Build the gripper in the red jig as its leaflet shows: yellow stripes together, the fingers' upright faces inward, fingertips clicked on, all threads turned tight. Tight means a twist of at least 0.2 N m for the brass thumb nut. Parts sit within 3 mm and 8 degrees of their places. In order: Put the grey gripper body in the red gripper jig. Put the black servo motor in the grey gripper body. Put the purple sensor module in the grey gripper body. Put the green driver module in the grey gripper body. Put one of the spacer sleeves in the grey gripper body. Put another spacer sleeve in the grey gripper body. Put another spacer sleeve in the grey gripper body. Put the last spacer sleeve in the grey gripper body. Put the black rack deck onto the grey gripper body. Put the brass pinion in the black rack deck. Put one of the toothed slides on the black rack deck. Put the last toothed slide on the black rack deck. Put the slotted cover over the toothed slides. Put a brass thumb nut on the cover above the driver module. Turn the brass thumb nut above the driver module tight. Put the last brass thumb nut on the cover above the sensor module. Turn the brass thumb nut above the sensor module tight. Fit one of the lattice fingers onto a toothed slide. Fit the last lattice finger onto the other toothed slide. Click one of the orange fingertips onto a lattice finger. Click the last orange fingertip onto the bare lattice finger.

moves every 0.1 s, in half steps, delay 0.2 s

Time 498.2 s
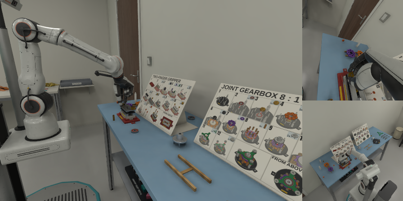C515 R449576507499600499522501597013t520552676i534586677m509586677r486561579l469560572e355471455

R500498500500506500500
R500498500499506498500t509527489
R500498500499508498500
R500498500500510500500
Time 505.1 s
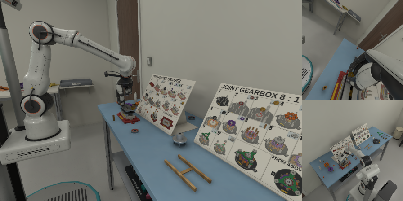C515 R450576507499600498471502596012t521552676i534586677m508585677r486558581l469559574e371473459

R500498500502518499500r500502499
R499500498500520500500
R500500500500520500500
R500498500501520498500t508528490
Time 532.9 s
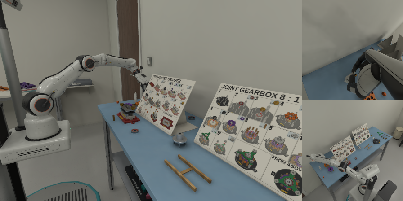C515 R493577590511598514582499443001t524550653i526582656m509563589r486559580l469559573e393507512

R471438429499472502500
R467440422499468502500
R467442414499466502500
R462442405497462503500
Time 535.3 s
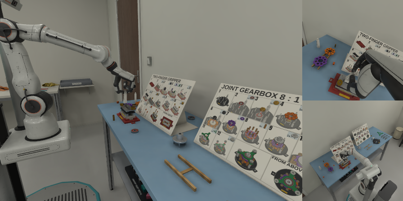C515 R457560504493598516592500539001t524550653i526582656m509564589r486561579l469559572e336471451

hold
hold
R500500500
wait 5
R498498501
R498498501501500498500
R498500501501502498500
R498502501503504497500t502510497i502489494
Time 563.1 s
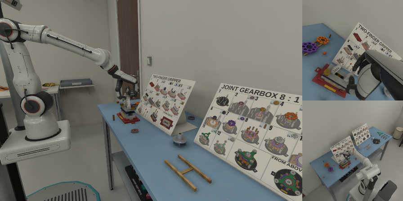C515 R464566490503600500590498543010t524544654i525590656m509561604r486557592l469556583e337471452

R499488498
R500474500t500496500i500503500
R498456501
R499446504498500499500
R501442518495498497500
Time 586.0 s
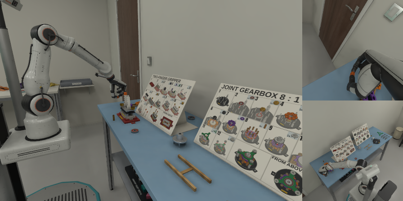C515 R429584578500600501557499582002t525550654i527581656m509564590r486560580l469560572e362473473

R536422407496518499500
R536426407496518501500
R537428404496518501500
R538428402496520501500
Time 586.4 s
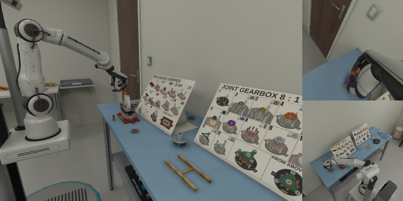C515 R436567560501600501567499574002t525550654i527581656m509564590r486560580l469560572e353471459

R539434404496520499500
R540436399496520499500
R541448395498522499500
R542460390498520499500
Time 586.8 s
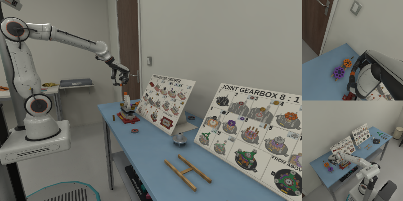C515 R445552539501600501577499563002t525550654i527581656m509564590r486560580l469560572e344471450

R542478386496518501500
R546494383498518501500
R543514388498518501500
R540526391498516499500
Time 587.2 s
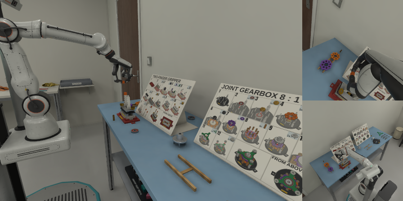C515 R455545512501600502587498550002t525550654i527581656m509564590r486560580l469560572e334472448

R532536410498512499500
R524542433498508499500
R514542461
R507536481
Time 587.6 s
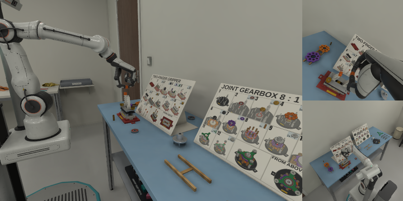C515 R462550495501600502591498542002t525550654i527581656m509564590r486560580l469560572e333472450

R502520493498502499500
R499508498
hold
hold
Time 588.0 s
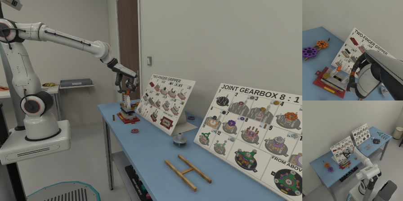C515 R464557491501600501591498541002t525550654i527581656m509564590r486560580l469560572e335471452

R499500498
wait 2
Rt502509496i501491495m500500499r499501499
hold
R500500500
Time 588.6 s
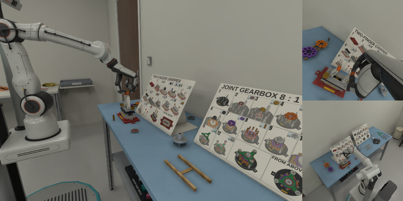C515 R463557491502600501591498541002t525550654i527581656m509564590r486560580l469560572e335472451

hold
hold
hold
hold
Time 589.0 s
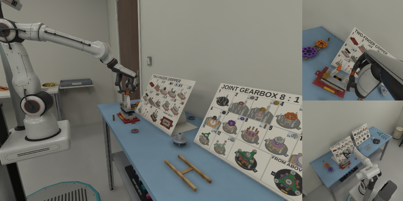C515 R463557491502600501591498541002t525550654i526581656m509564589r485561579l469560572e335471451

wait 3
R500500500500498500500
R500502500
R502504499502498499500
R502506499502498499500
R501506498502498499500
R499504498
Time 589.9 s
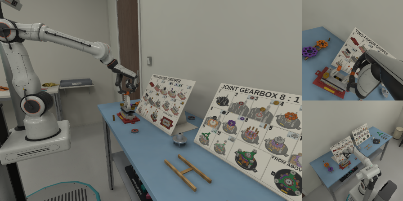C515 R464558491502600502591498542002t525550654i526581656m509564589r485561579l469560572e335471452

R499504498
R500504500
R500504500
R498504501
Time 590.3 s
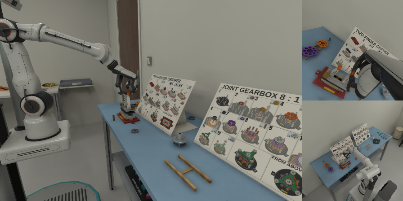C515 R464559491502600502590497543002t525550654i526581656m509564589r485561579l469560572e336471452

R498504501
R500506500
R499508498
R499508498
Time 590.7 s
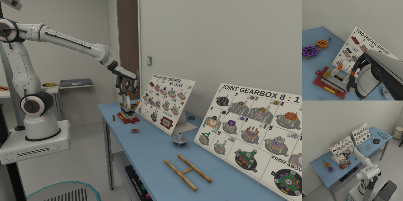C515 R464560491502600502590497543002t525550654i526581656m509564589r485561579l469560572e336471452

R500498500
R500498500
hold
hold
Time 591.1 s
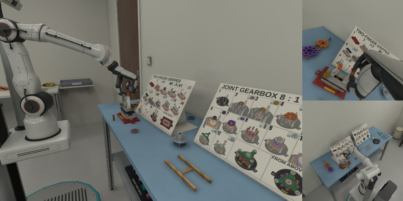C515 R464560491502600502590497543002t525549654i526581656m509564589r485561579l469560572e336471452

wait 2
R498500499t502511496i502490495
Rt502517493i503484492m500500501r500500501
Rt502519491i503482490r500501500
Rt502520491i503481489
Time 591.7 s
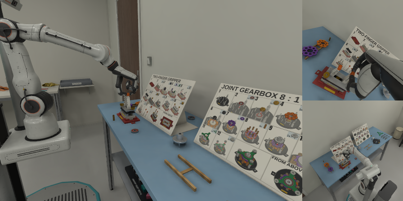C515 R464560491502600502590497543002t525550654i526581656m509564589r485561579l469560572e336471452

Rr500500499
Rm500500499
hold
Rt503520490i496481488
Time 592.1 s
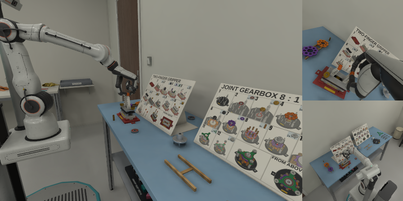C515 R464560491502600502590497543000t525551654i532581656m509564590r486561580l469560572e336471452

hold
R500504500
R500508500
R499512498t505520490i502481489
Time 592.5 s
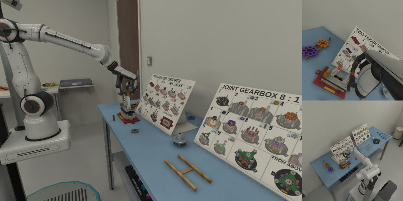C515 R464560491502600502590497543001t524551654i528581656m509564589r486561579l469560572e336471452

R499514498
R499514498i500480489
R499516498
R498520501t504520491i496480488
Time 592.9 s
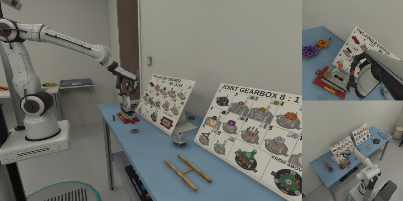C515 R464561491502600502590497543000t526550654i535580656m509564589r486561579l469560572e336471452

R500522500i500481489
R499520498
R499520498
R498524499
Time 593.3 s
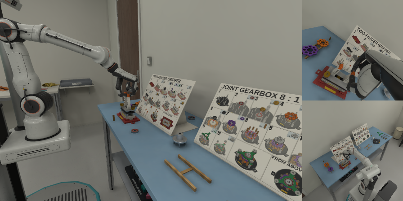C515 R464562491502600502590497543001t525550654i527581656m509564589r486561579l469560572e337471452

R498528499t502520491
hold
hold
hold
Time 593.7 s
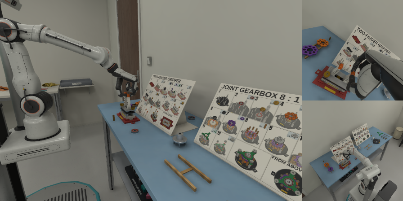C515 R464563491503600503590496543001t525550653i528581655m509564589r486561579l469560572e337471452

R498514499
R498506499t501516494i501486494
R499504498t500505498i500495498
Rt500499500i501500500
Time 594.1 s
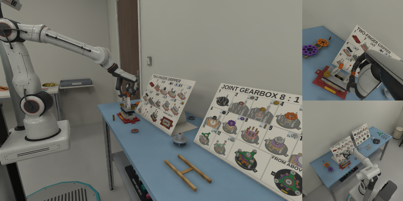C515 R464563491503600503590497543001t525550653i528581655m509564589r486561579l469560572e337471452

Rt501498499i501501499
Rt500498500i500502500
Rt500498500i499502500
R500498500t500497500i500503500
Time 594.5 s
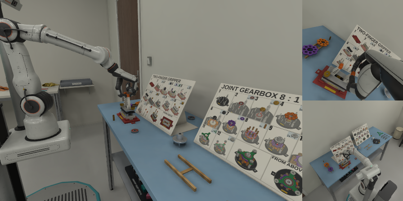C515 R464563491502600502590497543004t525548654i528582655m509564589r486561579l469560572e337471452

hold
Ri499504500m500499505r500499502l500499502
Rt500499501i498503501m500497510r500497509l501497507
Ri498503501m500498512r500499507l501498505
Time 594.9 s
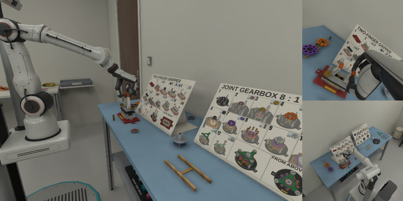C515 R464563491502600502590497543008t525545653i528585655m509564589r486561579l469560572e337471452

Rm500500509r500499504l502497505
Rm500501506r500500503l501498504
Rm500500504r500501504l501498504
Ri499500500r500500503
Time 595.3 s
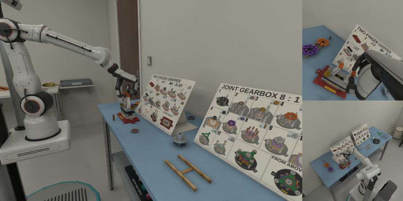C515 R464563491502600502590497543010t525544654i525589656m509561601r486559587l469556578e337471452

R500496500t499500500r500500503l500500502
R500484500l500501502
R500468500t500497500i500503500r500499502
R499456498t499491500i499509500
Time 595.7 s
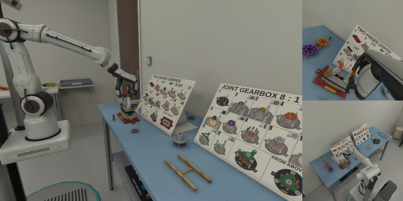C515 R464563491502600502590497543010t525544654i525589656m509561605r486559591l470554582e337471452

R499448496t499487502i498512502r500499501
R503440489r500499501
R508434477t499495502l500500501
R516436456
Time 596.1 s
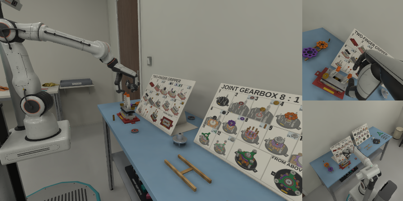C515 R464554491502600502590497543022t524536655i524598657m509561605r486558593l470555584e335472452

R522444438
R524462431500500500500
R524480433
R520494446
